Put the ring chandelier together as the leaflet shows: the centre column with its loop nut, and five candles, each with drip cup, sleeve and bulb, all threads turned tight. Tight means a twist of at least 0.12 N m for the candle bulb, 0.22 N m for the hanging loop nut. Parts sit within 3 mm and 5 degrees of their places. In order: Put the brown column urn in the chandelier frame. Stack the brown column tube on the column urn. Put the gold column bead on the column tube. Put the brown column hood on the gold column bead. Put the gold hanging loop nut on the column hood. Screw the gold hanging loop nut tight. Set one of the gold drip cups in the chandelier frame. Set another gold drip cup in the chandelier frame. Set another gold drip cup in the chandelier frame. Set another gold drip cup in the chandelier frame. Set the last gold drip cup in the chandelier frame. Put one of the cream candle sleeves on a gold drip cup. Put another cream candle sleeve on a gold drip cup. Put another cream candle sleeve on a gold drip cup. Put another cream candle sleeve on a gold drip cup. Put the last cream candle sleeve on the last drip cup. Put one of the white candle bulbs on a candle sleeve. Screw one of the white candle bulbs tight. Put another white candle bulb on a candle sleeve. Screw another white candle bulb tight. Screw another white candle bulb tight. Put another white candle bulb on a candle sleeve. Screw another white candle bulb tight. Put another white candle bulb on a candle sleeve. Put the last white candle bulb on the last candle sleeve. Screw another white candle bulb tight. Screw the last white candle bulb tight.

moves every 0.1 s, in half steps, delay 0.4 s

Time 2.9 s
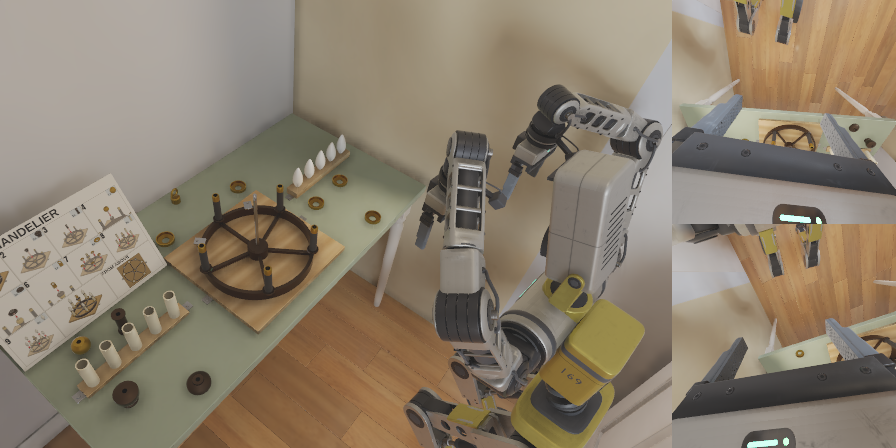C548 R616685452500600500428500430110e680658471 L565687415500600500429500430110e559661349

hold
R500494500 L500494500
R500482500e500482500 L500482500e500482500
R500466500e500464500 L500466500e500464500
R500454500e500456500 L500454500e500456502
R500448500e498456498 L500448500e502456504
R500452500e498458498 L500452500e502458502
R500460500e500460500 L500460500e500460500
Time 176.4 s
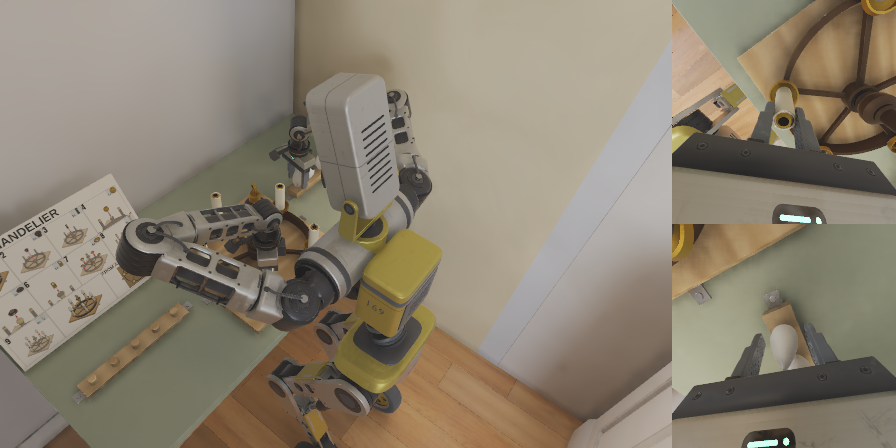C548 R486778544500600500432500573056e554698541 L473757433500600500484500599027e423678387

R498486500500500500490
R498460500500500500490
R483442487
R455440467500498502500
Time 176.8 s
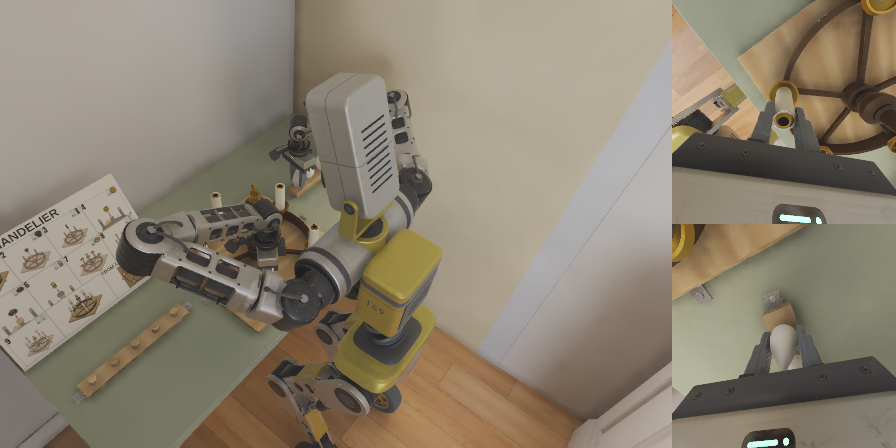C548 R486778544500600500432500573033e554698541 L473757433500600500484500599027e423678387

R436442451500496500500
R432444445500496498500
R432446445500496500500e432468479
R430446445500496502500e434468475
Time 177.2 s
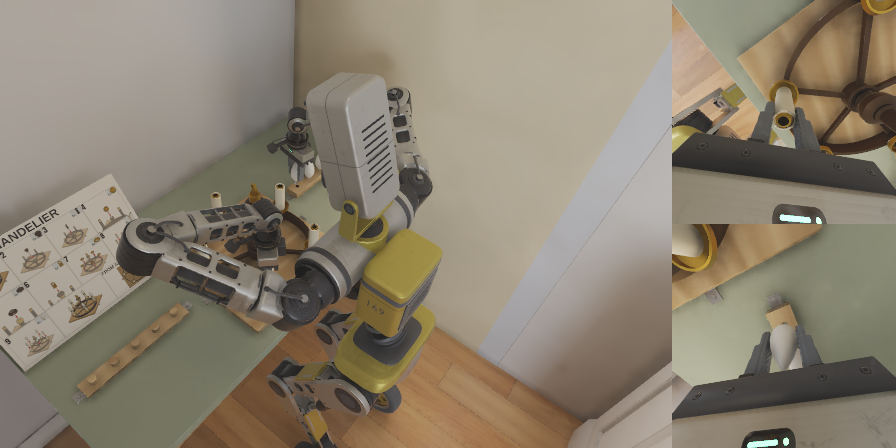C548 R483769542500600500432500573033e554695541 L473757433500600500484500599027e423678387

R430448443500494500500e434474471
R432450443500494500500e433478467
R433450439500494500500e435476461
R437452432500492500500
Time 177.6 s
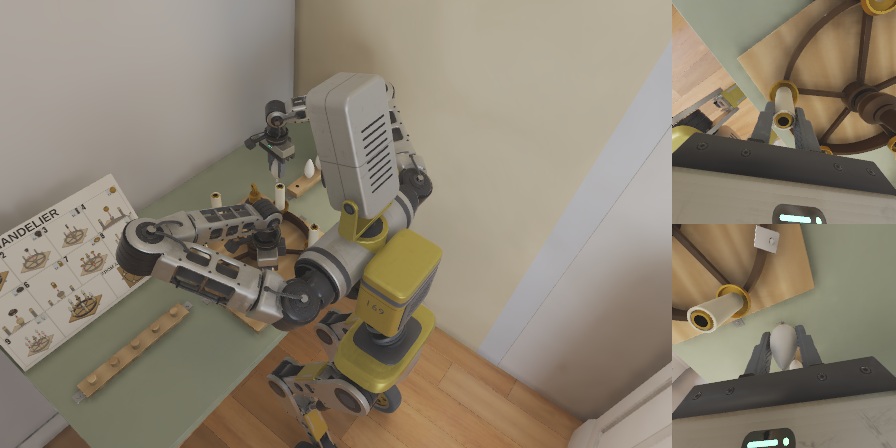C548 R468757530500600500430500571033e541689537 L473757433500600500484500599027e423677387

R442458426500488502500
R448464420500486502500
R454468413500484500500
R457472409500482500500
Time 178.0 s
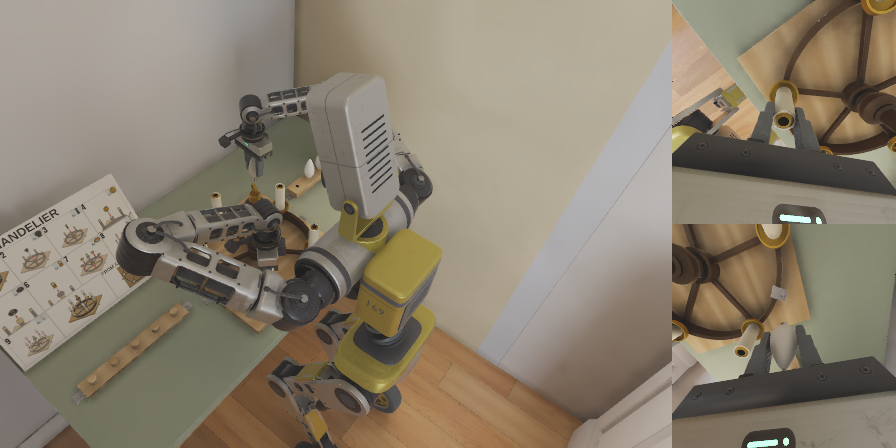C548 R453746516500600500426500568033e526683530 L473757433500600500484500599027e423677387

R461474409500480500500
R461474409500480500500
R463478406500482502500
R467486404500482502500
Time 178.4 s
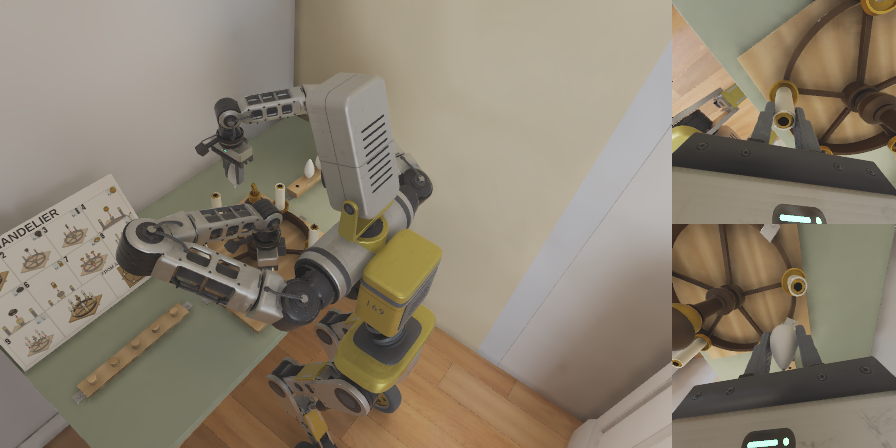C548 R442738498500600500419500559033e513680519 L473757433500600500484500599027e424677387

R471496402500482500500
R477508399498482500500e463504431
R481518403498482500500
R485524411500484500500
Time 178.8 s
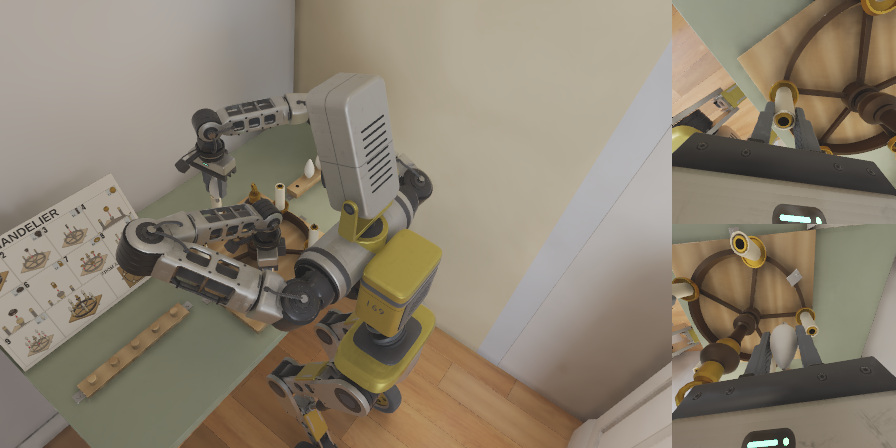C548 R434733477500600500411500546033e502679506 L473757433500600500484500599027e424677387

R491528434500488502500
R496526468
R499522492
R500516500
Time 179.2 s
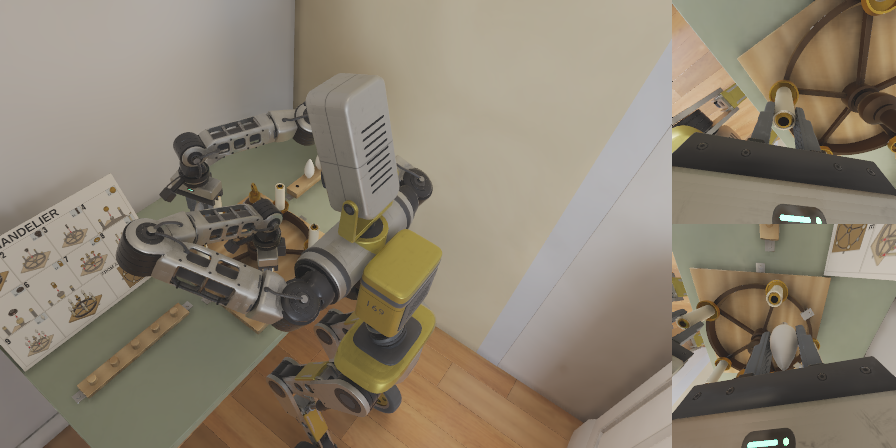C548 R429735455501600500406501534033e493680491 L473757433500600500484500599027e424678387

R498508502
R500504502
R500502500
hold
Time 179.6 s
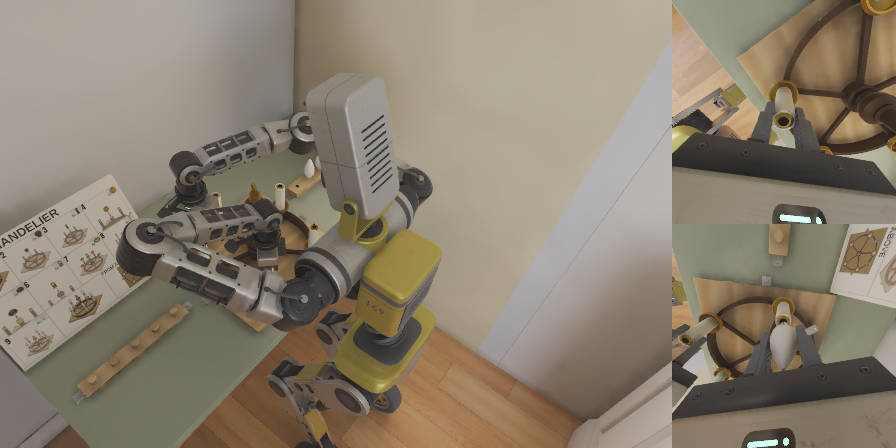C548 R428740449500600500405500530033e491683485 L473757433500600500484500599027e424678387

hold
R502502500
R504506500
R502508500
R500510500
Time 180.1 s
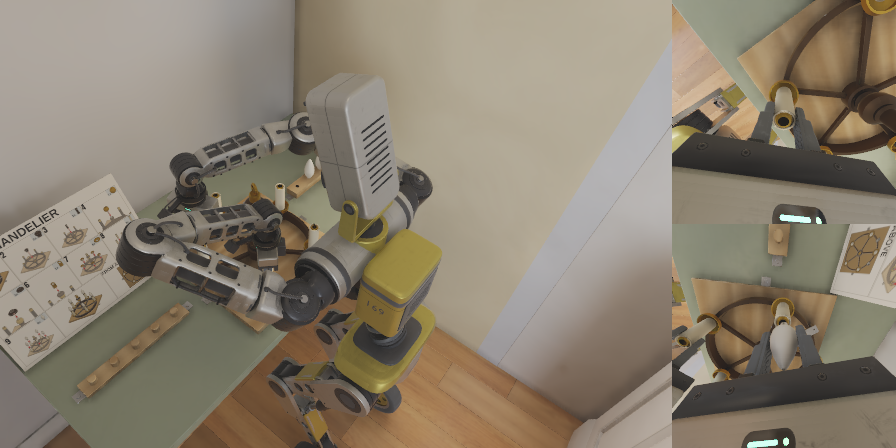C548 R428741449500600500405500530033e490684486 L473757433500600500484500599027e424678387

R500512500
R500512500
R500510500
R500508500
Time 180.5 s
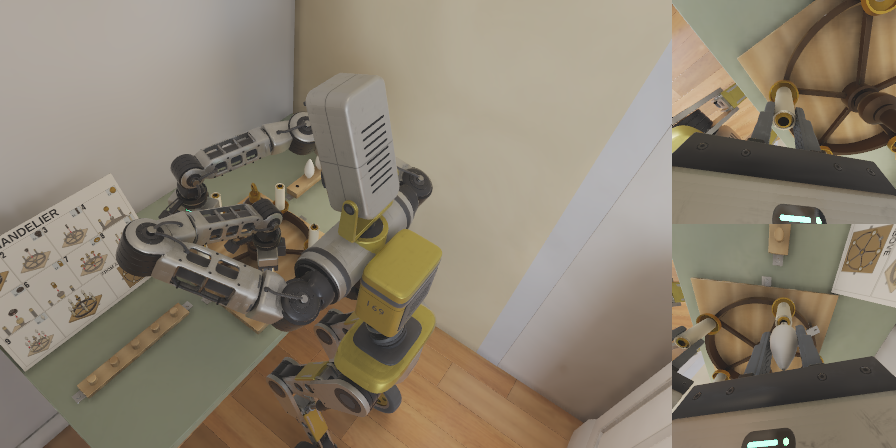C548 R428742449500600500405500530033e491684486 L473757433500600500484500599027e424678387

hold
R500500500500500500500
hold
hold
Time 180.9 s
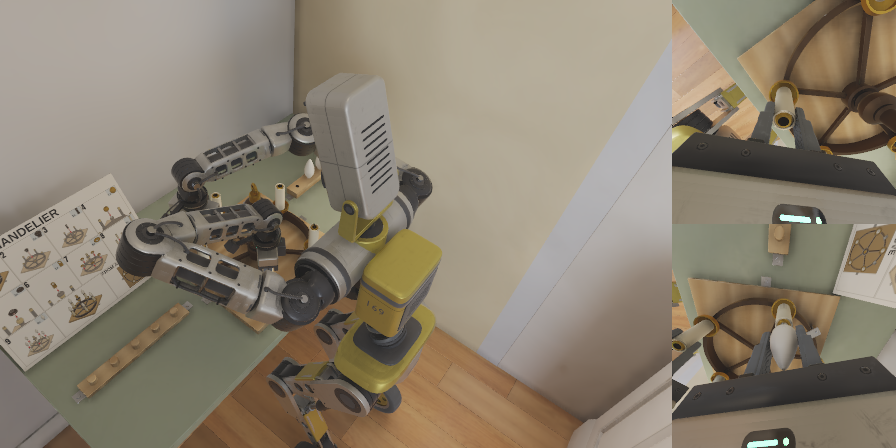C548 R428745449499600500405500530033e490685487 L473757433500600500484500599027e424678387

R500500500500500500523 L500500500500500500529
hold
hold
hold
R500486502
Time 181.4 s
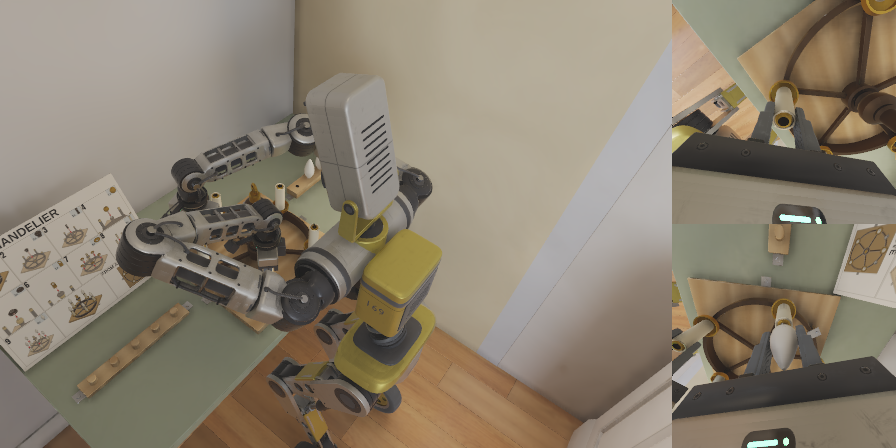C548 R428745449500600500405500530033e490685486 L473757433500600500484500599027e424678387

R500460506
R508450529
R519460567
R525474594 L498484500
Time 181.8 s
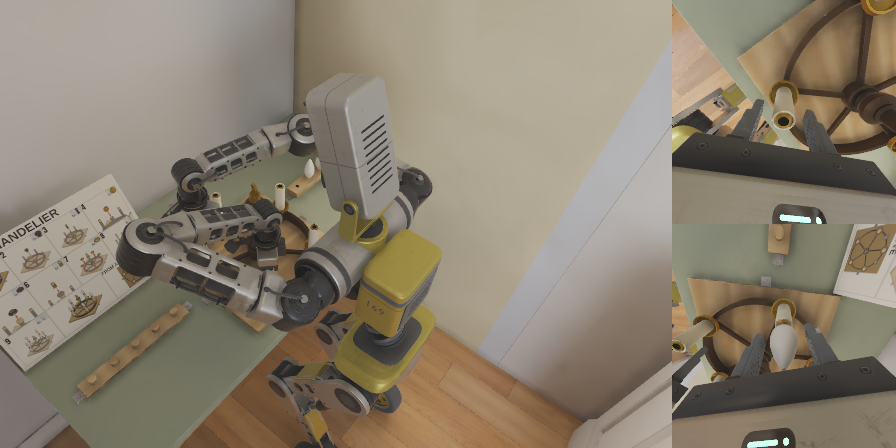C548 R429745449500600500405500530056e490685486 L473757433500600500484500599056e424678387

R526478604 L496458500500498500500
R530480604 L478438496500486500500
R534486602 L447430488500468500500
R537494600e551490562 L425430483500454500500e509490407
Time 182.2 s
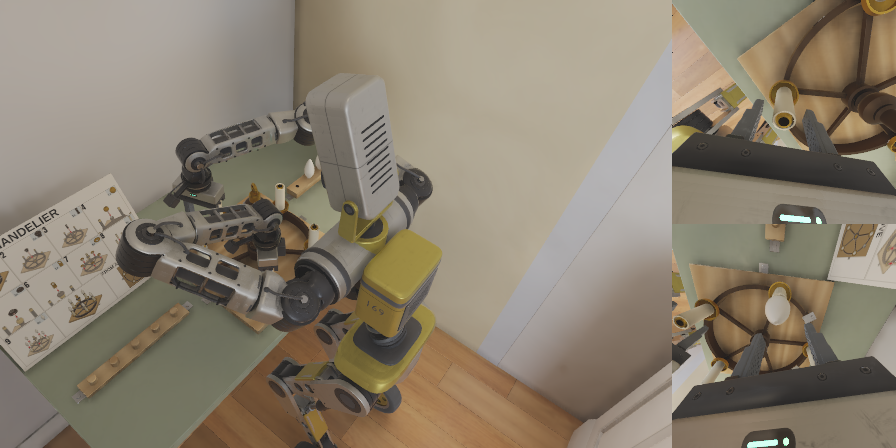C548 R431736459500600500405500530056e494681492 L473757433500600500484500599056e424678387

R543500597 L417432484500448500500e514494415
R553506594 L413438490498448500500
R559514592 L406450501498446500500
R563520588 L401464515498444500500
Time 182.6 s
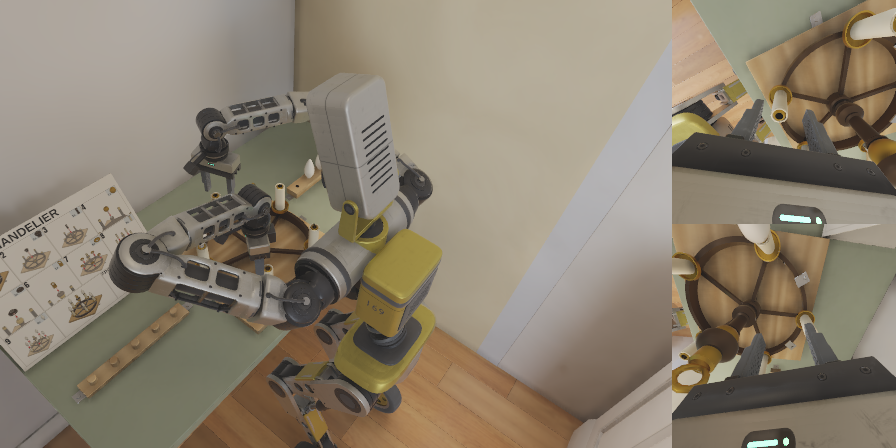C548 R438732482499600499405500530056e503679508 L464743432500600500467500594056e425674375

R564524584 L400480533498442502500
R566524583 L417490550498436502500
R566526583e573514539 L444492562500428502500
R562524576e564512529 L470500560500434502500e506470560
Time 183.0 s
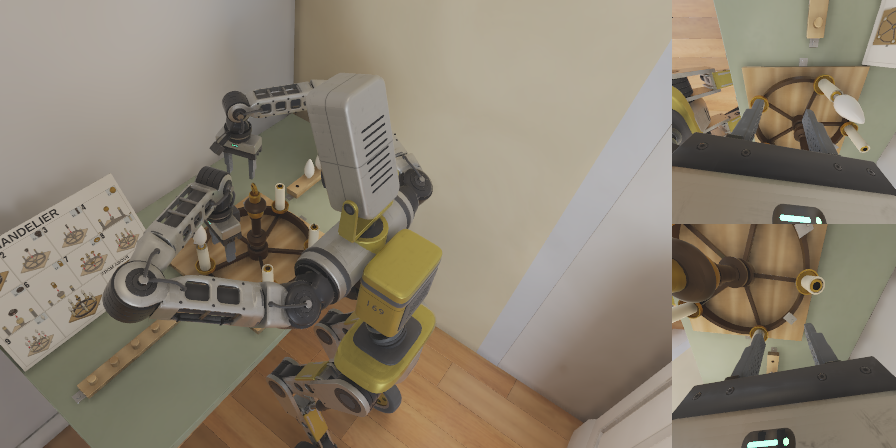C548 R450734503499600499405500530056e517679522 L445730431501600500433500574056e427674361

R551518560 L491518547498452500500e526446552
R542516551 L499530536500464500500e552420552
R546520555 L496536524500472502500e556424548
R559526566 L495550512500484504500e533460538
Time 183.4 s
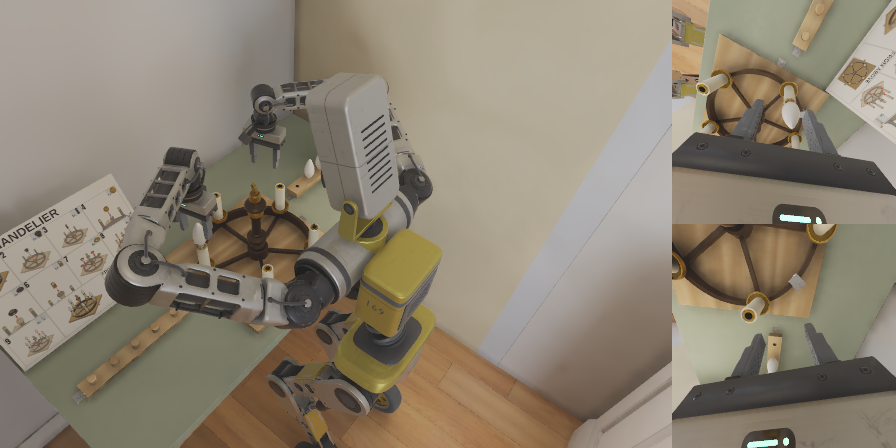C548 R464740521500600499405500530056e534683533 L429728442501600500405501532056e426673368

R566530573 L496560504e510490527
R570532575 L500552500502500500500e501500520
R568536573 L502536500e499502512
R563540568 L500518500500500500500e499502508
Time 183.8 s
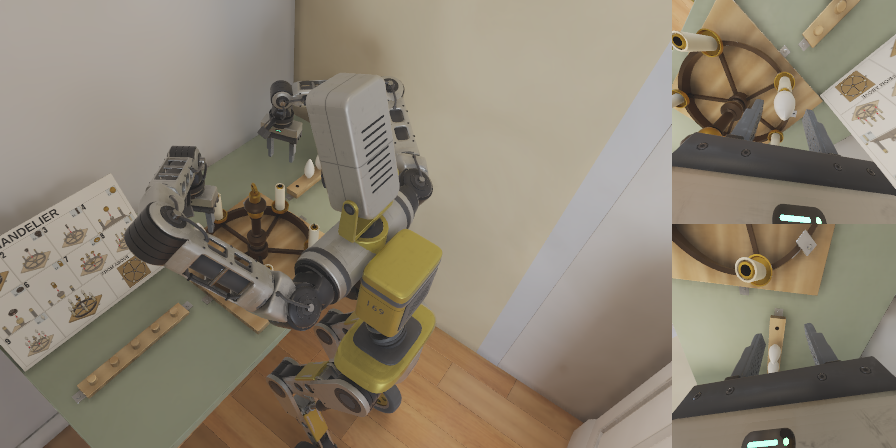C548 R475744534500600499405500530056e546686537 L428735448500600499400500507056e435659379

R550542554 L500506500
R526540528
R509534507
R500518500
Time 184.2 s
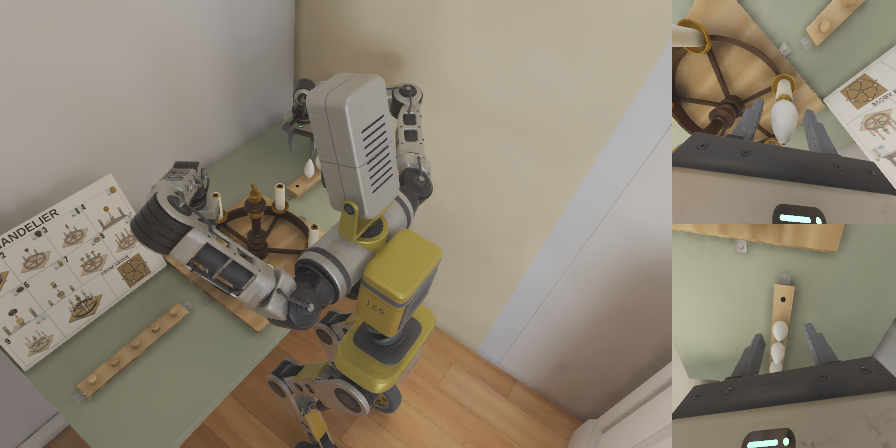C548 R490752550500600499405500530056e560691540 L428745449500600500400500506056e436657384

hold
hold
R500500500
hold
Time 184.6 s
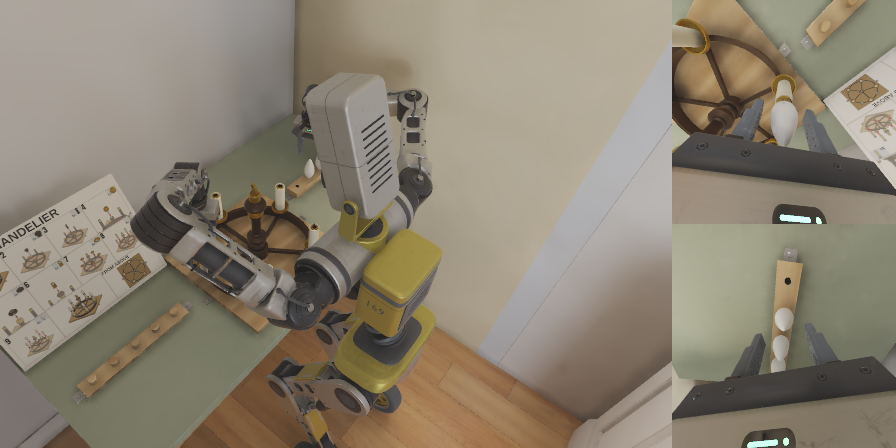C548 R495760556500600499405500530056e566696541 L428745449500600500400500506056e436658385

R500508500
R500530498
R498552498
R498568500
R500568502502500500500
R500554500
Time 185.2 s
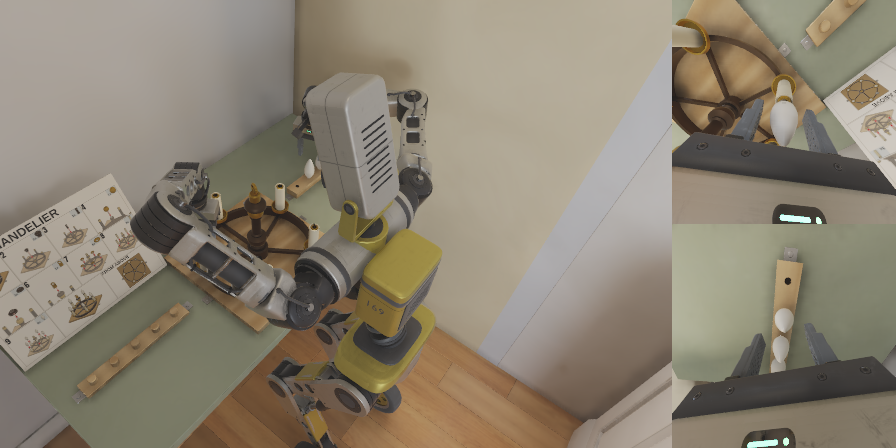C548 R495760556500600500405500530056e566696541 L428745449500600500400500506056e436658385

R500534500
R500516500
hold
hold
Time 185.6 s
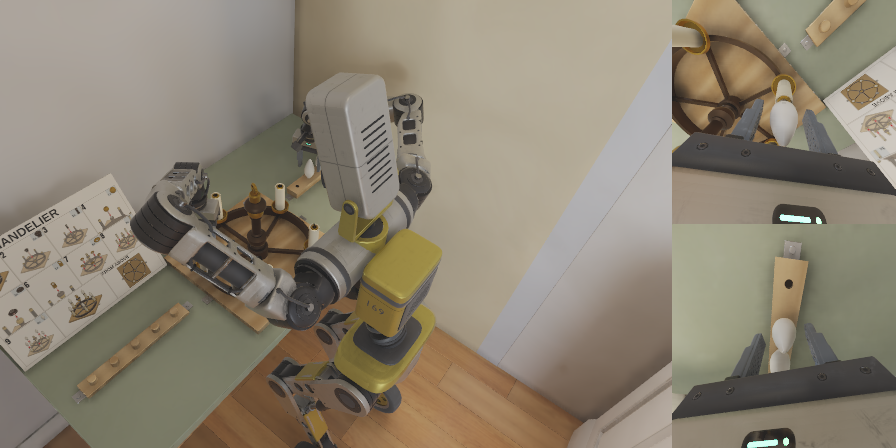C548 R495774556500600500405500530056e564701541 L428745449500600500400500506056e436658385

R500498500500500500460 L500500500500500500460
R500498500500500500460 L500500500500500500460
R500500500500500500460 L500500500500500500460
R500500500500500500490 L500500500500500500490
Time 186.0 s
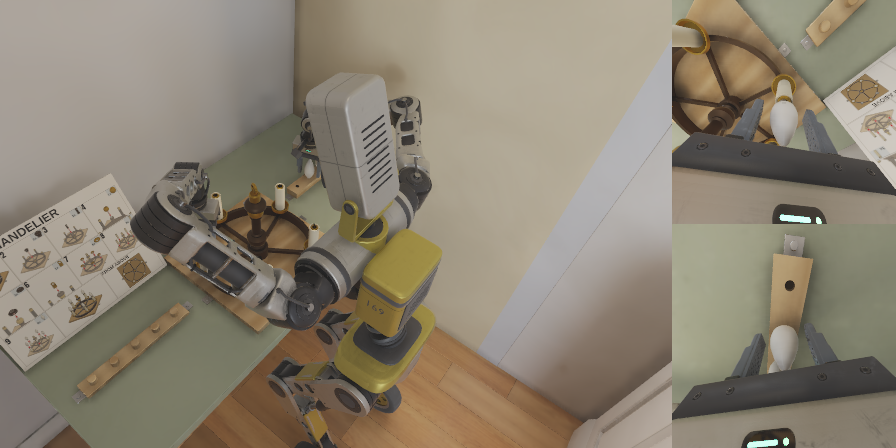C548 R495779555500600500405500530056e563702542 L428745449500600500400500506056e436658385

R500498500500500500490 L500500500500502500490
R498478500500498500490e504484498 L500500500500536500490
R498452500500494500500 L500502500500578500500
R491446489500472500500 L500502500500598500500e458548477
R484458477500446500500 L500502500500602500500e452560475
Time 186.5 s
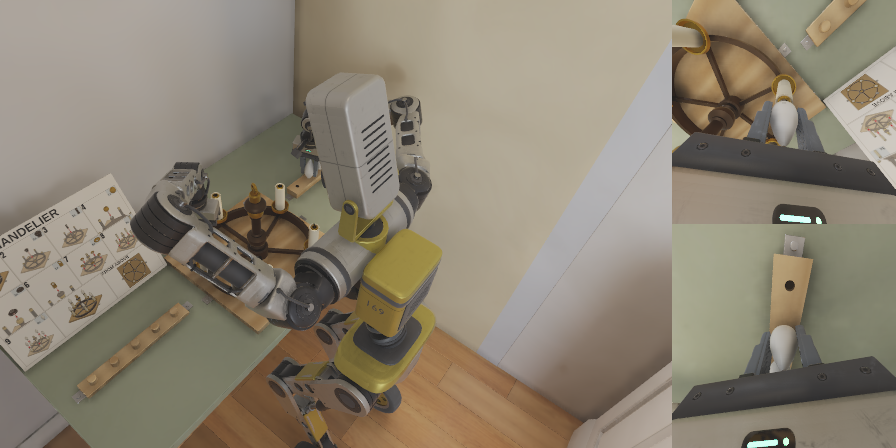C548 R495778555500600500405500530033e563702542 L428745449500600500400500506033e436658385

R480466469500432500500 L500502500502602498500
R481468465500428500500 L500502500502602500500
R481464457500428498500 L500502500500602500500
R478458449500428498500 L498502500500604500500
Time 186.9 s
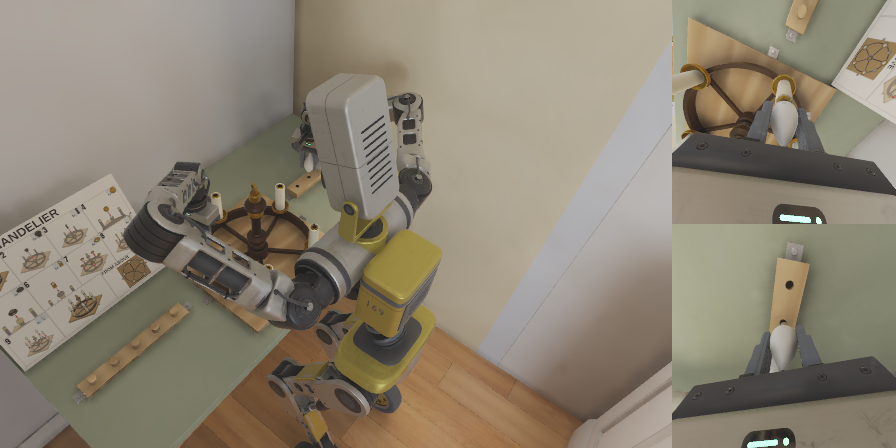C548 R495770555500600500402500521033e564699541 L428745449500600500415500552033e431663382

R478452441500428500500 L500502500500604500500
R477450435498428500500 L500502500500604500500e492516497
R477450433498428500500 L500502500500604500500
R477450433500428500500e471470492 L500502500500602500500
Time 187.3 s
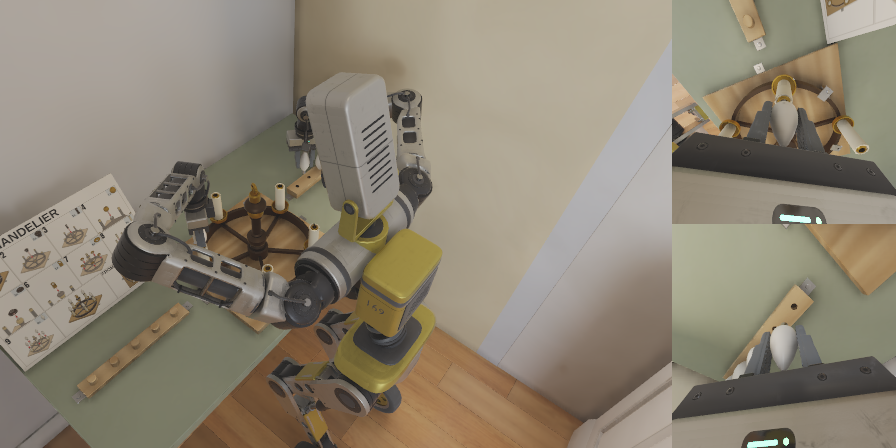C548 R490763547500600500405500467033e561696541 L428745449500600500476500597033e426671379

R475454436500426500500 L500502500500602500500
R474456440500428498500 L500502500500604500500
R474462442500428498500 L500502500500604500500e494512498
R472468446500428500500 L500502500500602500500
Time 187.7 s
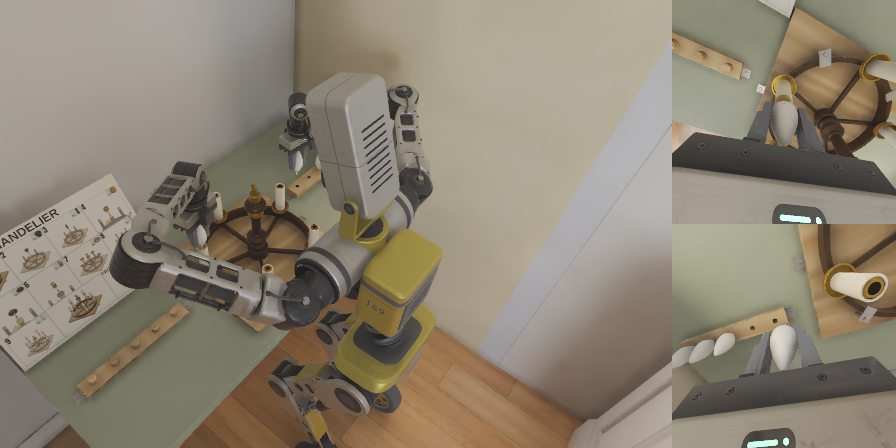C548 R485752533500600500437500422033e557692540 L428745449500600500553500585033e424676378

R477478460500444500500 L500502500500582500500
R486488475500464500500 L500502500500556500500
R489490481498472500500 L500502500500544500500
R489492481498474500500 L500502500500542500500
